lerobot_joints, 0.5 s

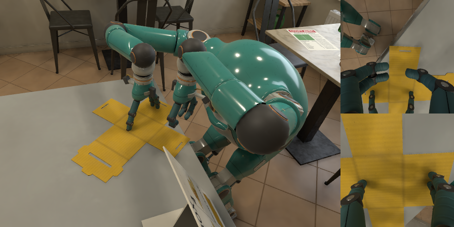R joints 125 54 -61 117 -76 101 64, 423 -54 16, -1 0 -100, -87 -50 1, 126, tips 0 -76 145, 12 74 147, -12 74 147. L joints 152 62 -77 129 -61 90 130, 355 77 74, 7 4 -100, 86 50 8, 30, tips 0 24 130, 12 -23 131, -12 -23 131. Torso joints 236. Base. Camera 699 589 639, -39 -65 -66, -89 46 8
{"right_j1.pos": 125.4, "right_j2.pos": 53.6, "right_j3.pos": -61.3, "right_j4.pos": 117.2, "right_j5.pos": -76.4, "right_j6.pos": 101.4, "right_j7.pos": 63.9, "right_grip.pos": 100, "right_thumb_x.pos": 0.0, "right_thumb_y.pos": -76.0, "right_thumb_z.pos": 145.0, "right_index_x.pos": 11.5, "right_index_y.pos": 74.1, "right_index_z.pos": 146.5, "right_middle_x.pos": -11.5, "right_middle_y.pos": 74.1, "right_middle_z.pos": 146.5, "left_j1.pos": 152.2, "left_j2.pos": 62.5, "left_j3.pos": -77.4, "left_j4.pos": 129.2, "left_j5.pos": -60.5, "left_j6.pos": 90.2, "left_j7.pos": 129.7, "left_grip.pos": 24, "left_thumb_x.pos": 0.0, "left_thumb_y.pos": 24.1, "left_thumb_z.pos": 129.6, "left_index_x.pos": 11.5, "left_index_y.pos": -23.4, "left_index_z.pos": 130.6, "left_middle_x.pos": -11.5, "left_middle_y.pos": -23.4, "left_middle_z.pos": 130.6, "t1.pos": 236.2, "forward.pos": 0.0, "left.pos": 0.0, "turn_left.pos": 0.0}

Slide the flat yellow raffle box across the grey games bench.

{"right_j1.pos": 124.9, "right_j2.pos": 54.4, "right_j3.pos": -61.0, "right_j4.pos": 118.9, "right_j5.pos": -76.1, "right_j6.pos": 101.2, "right_j7.pos": 63.7, "right_grip.pos": 100, "right_thumb_x.pos": 0.0, "right_thumb_y.pos": -71.8, "right_thumb_z.pos": 146.1, "right_index_x.pos": 11.5, "right_index_y.pos": 73.6, "right_index_z.pos": 146.8, "right_middle_x.pos": -11.5, "right_middle_y.pos": 73.6, "right_middle_z.pos": 146.8, "left_j1.pos": 152.3, "left_j2.pos": 62.2, "left_j3.pos": -77.5, "left_j4.pos": 129.0, "left_j5.pos": -60.6, "left_j6.pos": 90.2, "left_j7.pos": 129.8, "left_grip.pos": 24, "left_thumb_x.pos": 0.0, "left_thumb_y.pos": 23.6, "left_thumb_z.pos": 129.0, "left_index_x.pos": 11.5, "left_index_y.pos": -23.3, "left_index_z.pos": 130.8, "left_middle_x.pos": -11.5, "left_middle_y.pos": -23.3, "left_middle_z.pos": 130.8, "t1.pos": 236.0, "forward.pos": 0.1, "left.pos": 0.1, "turn_left.pos": 0.0}
